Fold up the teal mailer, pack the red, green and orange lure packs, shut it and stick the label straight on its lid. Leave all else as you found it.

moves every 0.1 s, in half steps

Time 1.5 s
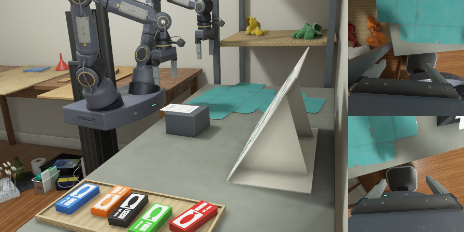C518 R491581606500600500445500416110e420491597 L538572685500600500445500417110e481491734

R497498501 L497498501
B504497503
B514489509
B526479517
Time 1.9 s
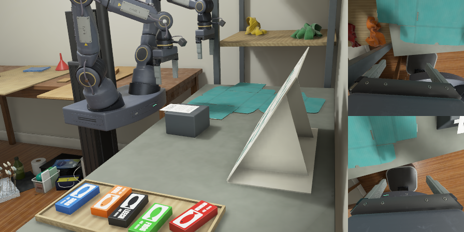C518 R492581604500600500446500416110e422491594 L538572685500600500446500416110e481491732

B536471523
B540468526
B540469526
B534474522
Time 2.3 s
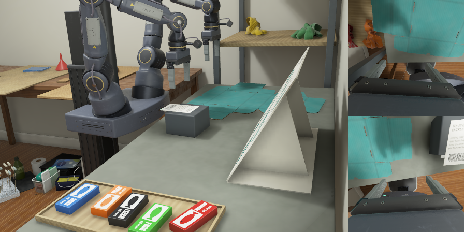C518 R506581587500600500453500412110e434491574 L545572670500600500453500412110e484491716

B524481516
R497498505 B511491508
hold
hold
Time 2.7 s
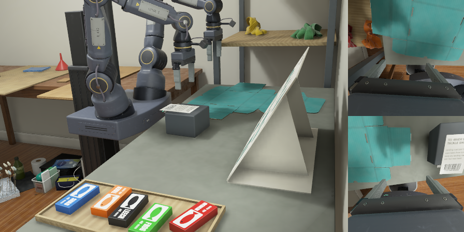C518 R509581584500600500455500411110e440491566 L546572668500600500455500411110e484491710

hold
hold
hold
hold
hold
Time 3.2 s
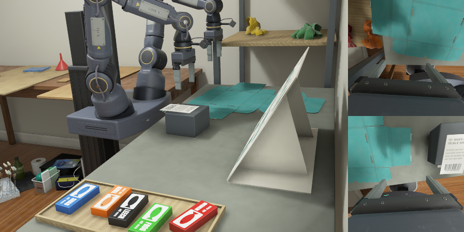C518 R510581584500600500455500411110e440491566 L547572668500600500455500411110e485491710

R497502501 L497502501
R498516499e500516500 L498516499e501516498
R498532499e500534500 L500532500e501534498
R499542502e500544500 L499542502e500544500
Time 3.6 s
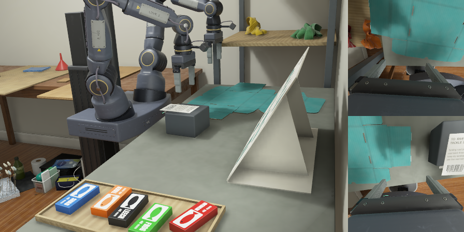C518 R510585583500600500455500411110e440494566 L547576668500600500455500411110e485494710

R499544502e503544499 L497544501e500544500
R497540501e500542500 L497538501e500542500
R497528501e497534501 L497526501e499534502
hold
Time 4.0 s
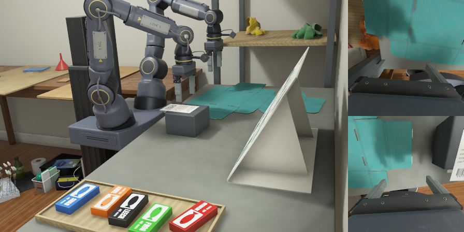C518 R510593584500600500455500411110e440503566 L547584668500600500455500411110e485503710

hold
hold
hold
hold
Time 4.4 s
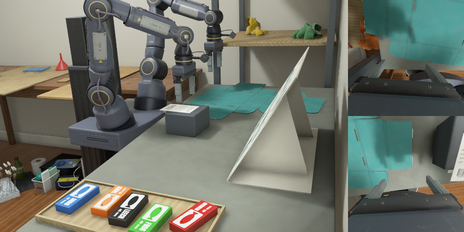C518 R510594584500600500455500411110e440503566 L547585668500600500455500411110e485503710

R542500488495482497484 L505504486497500491489
R589500476488466492469 L509508472492502483478
R606500473486460493500 L511508469492502480500
R609498472484458491460 L513506467491502477473
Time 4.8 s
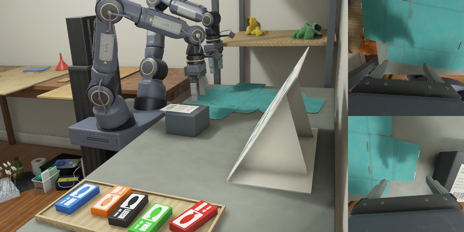C518 R525594580504600494473495404102e452506567 L549586664510599496454501411089e484503711

R607498471485458490461 L513508467491502477500
R606500473485458490460 L510508468490502479489
R606500473485458490500 L510506468490500479500
R609498472485458490473 L511506469490500479489
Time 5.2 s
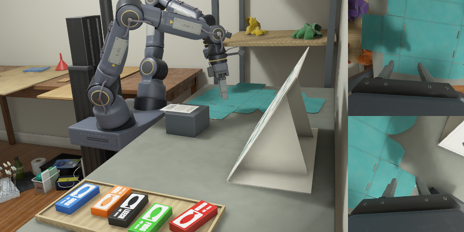C518 R548594574513598486504485401048e467512567 L552588657526596490454503411065e482504712

R607498471485460490500 L514508469492502480500
R607498471485458490483 L513508467493502478489
R607500471485458490500 L511508469491502477500
R607498471485458490482 L511508469490502479490
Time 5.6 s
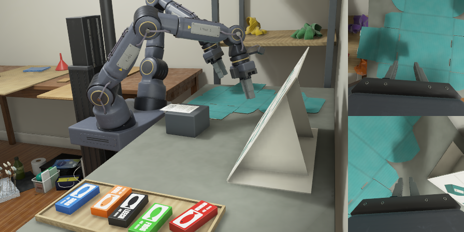C518 R572594568524595482532474409017e481522567 L555590650541590484453505412043e483504711

R606498473485458490500 L511510469492502480500
R606500473485460490500 L513512470493502478488
R596506476490468490500 L512516472491500477500
R583514477493476493500 L511518474490500479490
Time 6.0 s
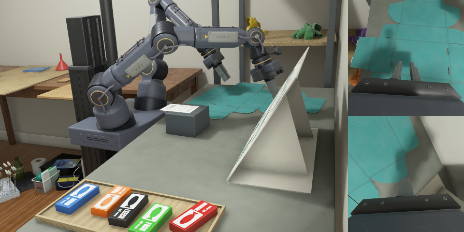C518 R594595563535592481554464424000e495536569 L558593643554581478453507412021e487503709

R563528482496486495500 L510522478490502479500
R542540488497496498500 L511524481491502477490
R522542493 L509526484492502480500
R509536497 L509528484492502483500
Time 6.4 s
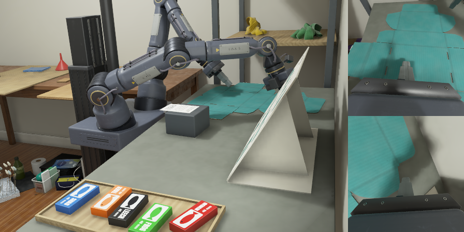C518 R604603560537591482558462428000e504549572 L561599639565571472453509412000e494503705

R502524497 L506530487493500488500
R500516500 L504530491
R497514501 L503530495499500497500
R496514502 L501530498
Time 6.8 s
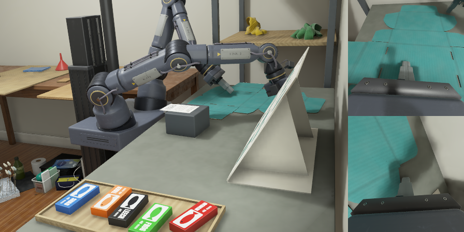C518 R605607560538591481558461428000e504551572 L562606637569567471453509412000e504505699

R497512501 L499526502
R497508501 L496524502
R498506499 L496526502
hold
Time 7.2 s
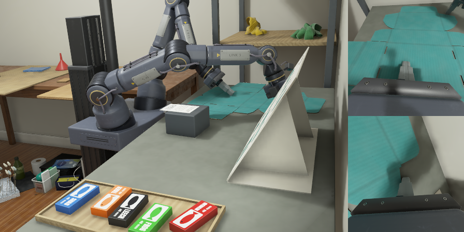C518 R605609560539590481557461428000e504551572 L562607637571564470454510412000e508506698

hold
R497504505
R494500508
R490500510
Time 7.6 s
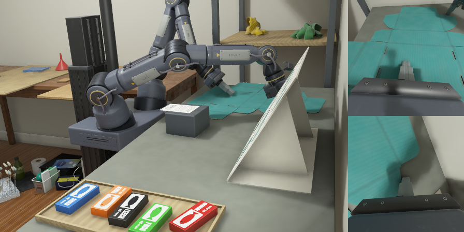C518 R604609560538590481557461428000e504551572 L563607636571563470454510412000e508506698

R492500512
R494494508
R494488508
R494474508
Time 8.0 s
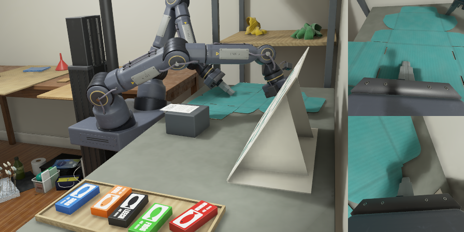C518 R604608561538590481557460428000e503549571 L563607636571563470454510412000e508506698

R494464508
R492454512
R489446512
R485442514
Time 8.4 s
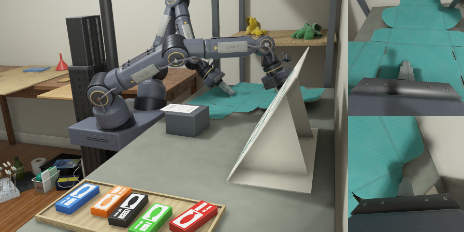C518 R603599562538590481557460428000e502546573 L563607636571563470454510412000e508506698

R483444515
R480444518
R478448519
R474446521
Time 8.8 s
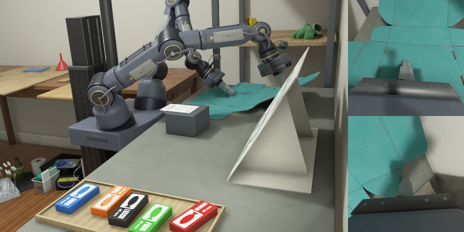C518 R600589563538590480557460428000e499540574 L563607636571563470454510412000e507506698

R470444523
R465442527e470462494
R467452523e473468494
R493492507
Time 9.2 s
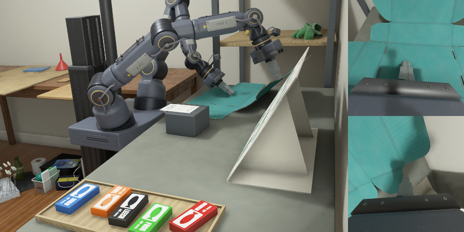C518 R593576568539590481557460428000e493532573 L562607636571563470454510412000e508506698

R524538490
R544576474
R547594467
R538592470
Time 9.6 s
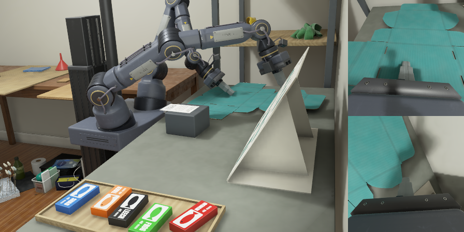C518 R600590563538591481558461428000e500543573 L562607637571563470454510412000e507506698

R527578478
R515548489
R505526496
hold
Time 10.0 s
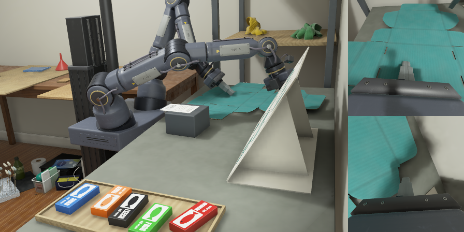C518 R604602560538591481557461428000e504550573 L563607637571563470454510412000e508506698

hold
R499500502
R499500502
hold
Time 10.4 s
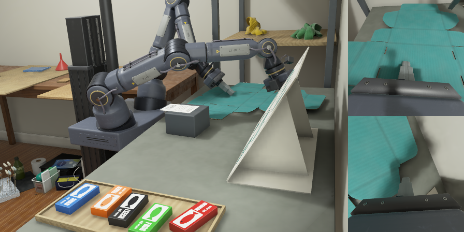C518 R604602560538591481557461428000e504550573 L563607637571563470454510412000e508506698

hold
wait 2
R497496501
hold
R500498500
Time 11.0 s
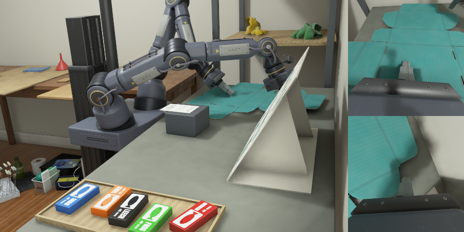C518 R604602560538591481557461428000e504550572 L563607637571563470454510412000e508506698

hold
R502512501
R503532502
R499536504
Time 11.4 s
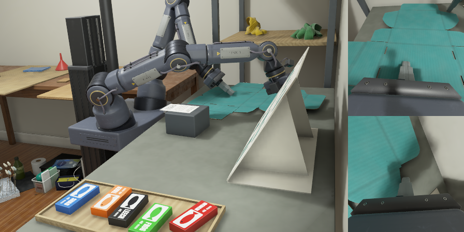C518 R605607560538591481557461428000e504551572 L563607637571563470454510412000e508506698

R494516508
R492492512
R492476512
R488456514
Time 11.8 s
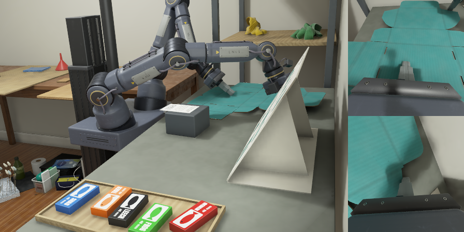C518 R604605561538590481557460428000e503549572 L563607636571563470454510412000e508506698

R484436516
R476420520503498499500
R470414526506498499500
R460414531508496498500
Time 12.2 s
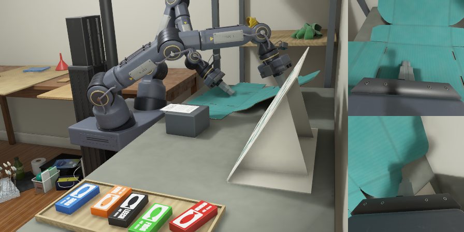C518 R599588564540590483557461428000e499540572 L562607636571563470454510412000e508506698

R452418538508496498500
R445422542508496498500
R439432543509494497500
R434436547509494497500e431440480
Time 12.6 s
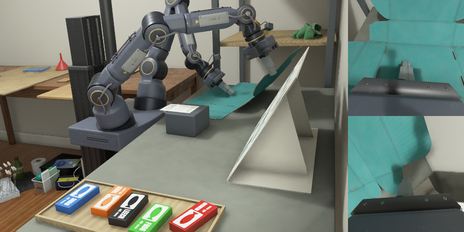C518 R589573570543590488558463427000e487526569 L562607636571563470454510412000e507506698

R427444550508494498500e429446483
R423454552506496499500e427448489
R419466554506498499500
R419480554
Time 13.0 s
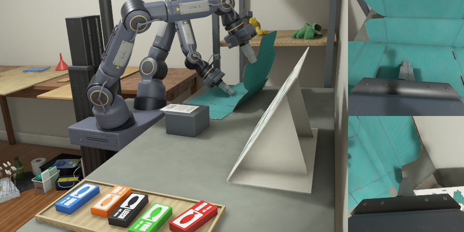C518 R574562579545589493558464427000e471514566 L562607637571563470454510412000e508506698

R418492556
R417504557501498503500
R418514556
R415522553
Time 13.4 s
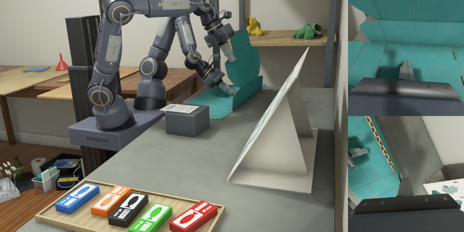C518 R554563592545589493559465427000e456507567 L562607637571563470454510412000e508506698

R417528547
R423534542
R430542539
R439544536
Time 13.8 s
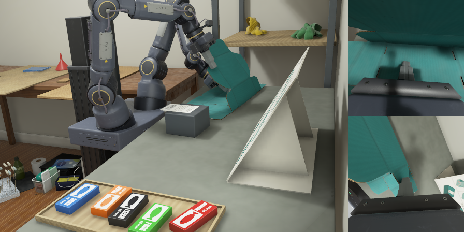C518 R539569600545589494559465427000e444503568 L562607637571563470454510412000e508506698

R452542528
R466534521
R480520511
R491510506
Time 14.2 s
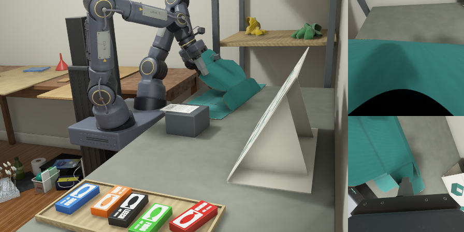C518 R531576604545589494559465427000e441503569 L562607637571563470454510412000e508506698

hold
hold
hold
R513488495
R534466482
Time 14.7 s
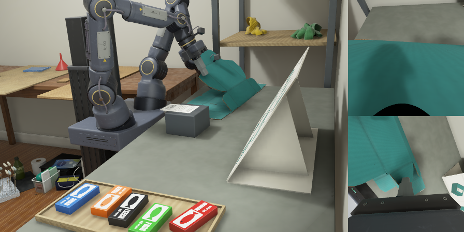C518 R532576604545589494559465427000e441503569 L562607637571563470454510412000e508506697

R555450470
R573444460
R588448453
R595456446
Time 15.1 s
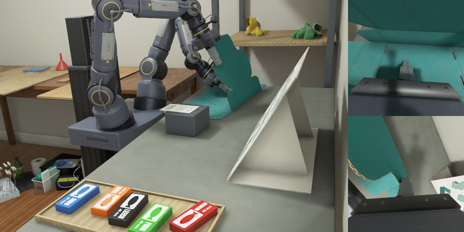C518 R546565596544589494559466427000e450505568 L562607637571563470454510412000e508506698

R593466442
R586476445
R578480449 L497526505510498514500
R567476459 L498526503520496521500
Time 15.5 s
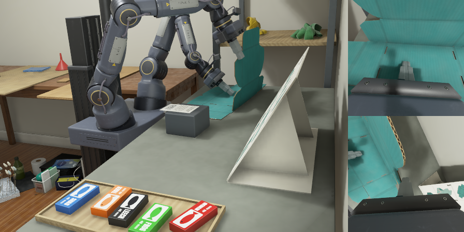C518 R565559584544590494559466427000e464510567 L563607637570565471454511412000e507506697

R522484489499498502500 L498526503525494527500
R456504533500494510500 L496526502526494530500
R413520564500490514500 L495526504525494531500
R404534577500488514500 L495526504522496532500
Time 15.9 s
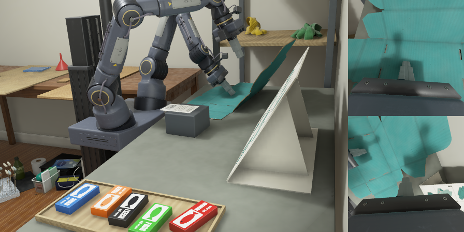C518 R563558586540592495563469429000e463510568 L563608636561578484455517412000e506505694

R409546583501488516500 L495528504519496532500
R420556581502490518500 L498528503516498533500
R426562583502490518500e495498507 L498528503511498537500
R429564582500490517500 L498528503506498538500
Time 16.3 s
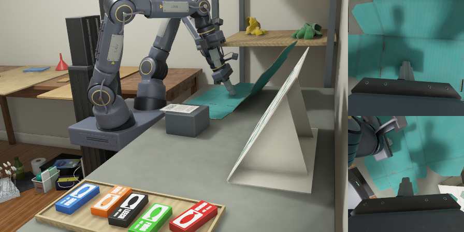C518 R542571606527596499573479435000e457507570 L563608636539592497453517414000e510507693

R432564582500488517500 L498530503502500540500
R428566587502488518500 L498530503495502543500
R429566582503488517500 L498530503487502547500
R435566577501490516500 L498528503481502550500
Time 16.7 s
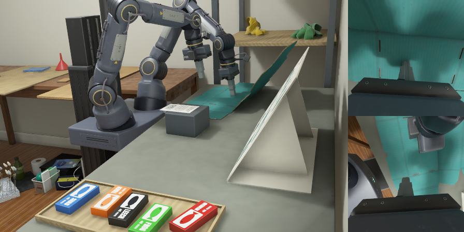C518 R526585624515599502581488442000e460507574 L563609636509599493449498414000e517511695

R444568568501490516500 L498526503483502539500
R454570556500490514500 L498526503491502520500
R471564531500492510500
R485560514502494508500
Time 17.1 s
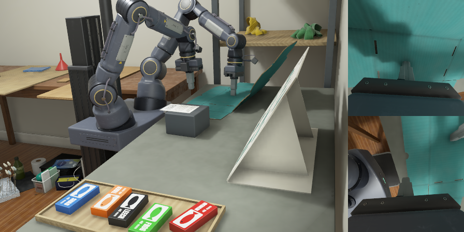C518 R517600635506600502585496447000e468509579 L563609636491598484450482415000e522515697

R498546503503496507500
R502530501501498506500
R500520500
R500518500
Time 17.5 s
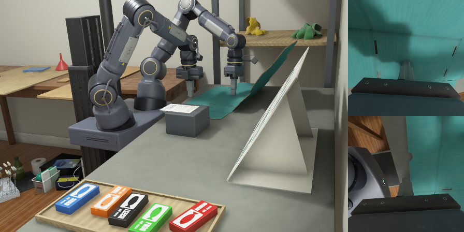C518 R516607636502600503586500449000e473512580 L563609636492598484450482415000e522515697

R500516500
R500512500
R500506500
R501502498
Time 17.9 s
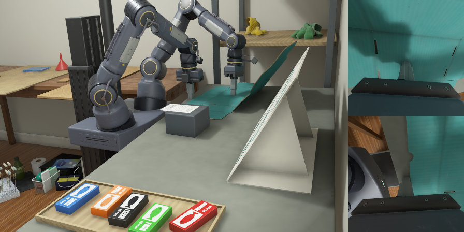C518 R516610636502600503586500449000e474512581 L563609636492598484450482415000e522515697

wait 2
R502500497
R506498495
R509498494
R509498494
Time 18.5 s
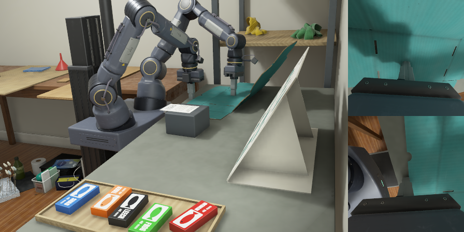C518 R517610635501600503586501449000e474513580 L563609636492598484450482415000e522515697

R508494496
R508488496
R511478495
R512470493
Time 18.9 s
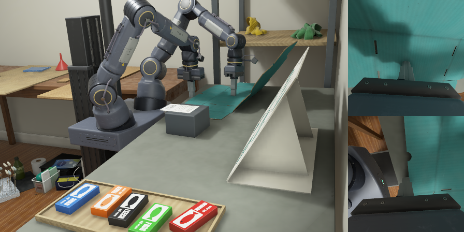C518 R517607635501600503586501449000e473512580 L563609636492598484450482415000e522515697

R516462491
R520458489
R526456486 L496524502
R526462486
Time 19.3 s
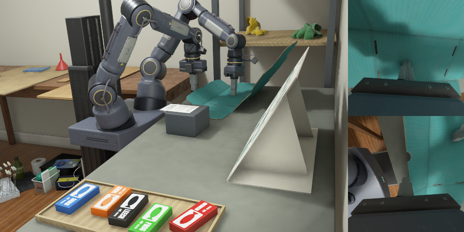C518 R520599633500600503586501449000e471511578 L563609636492598484450483415000e522515697

R511488495495500489500
R491518506492500483500
R479538513487500477500
R477544513485502473500
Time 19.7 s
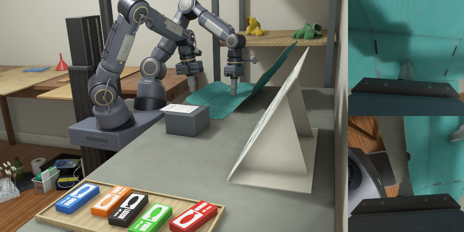C518 R519601634511599498586490449000e468509581 L563609636492598485450483415000e522515697

R487538508483500472500
R500528500483500472500
R511512498491498474500
R515496496497496476500
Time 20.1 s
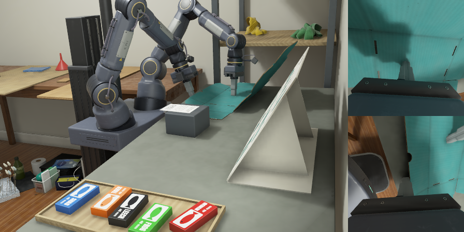C518 R519607634533594488581466452000e465506589 L563609636492598485450483415000e522515697

R518474491499496477500
R525456485499496480500
R537450477500498483500
R546452471500498486500
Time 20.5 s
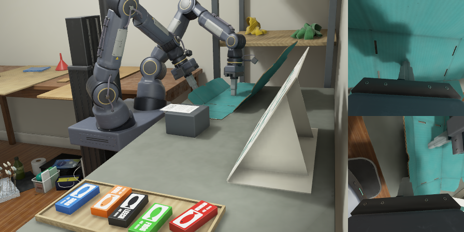C518 R523600632545589489577455454000e458504587 L563609636492598485450483415000e522515697

R553464466502496487500
R556478461502496489500
R556492461502498494500
R556506461499500497500
